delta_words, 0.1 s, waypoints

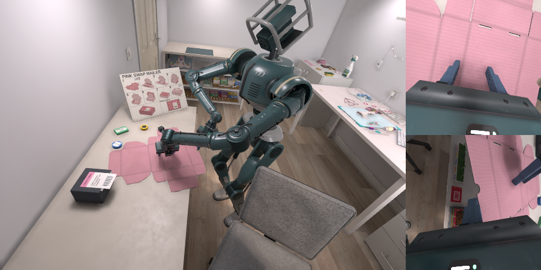R 42 738 838, -46 72 -53, -73 -64 -24, 0. L -128 713 747, -15 88 45, 95 0 31, 60. Base. Camera 1551, 6 61 79, 100 -10 0

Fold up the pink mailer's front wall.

R left 4 up 12 near 1 tipaway 0 L down 12 tipnear 1 close 1 B500500500
